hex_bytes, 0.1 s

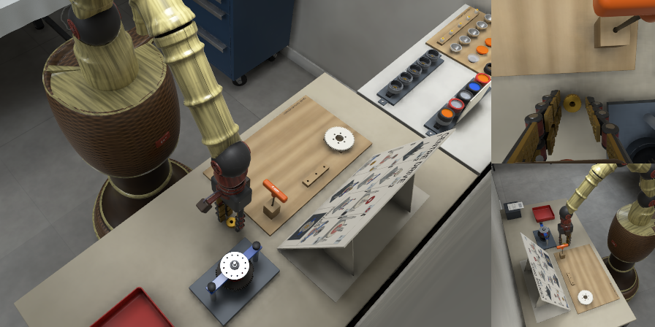R -23 1010 511, -1 100 0, 69 0 -73, 39. Base. Camera 1039, 1 83 56, 100 -1 0

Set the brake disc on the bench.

7F480372280580082BB54800800800
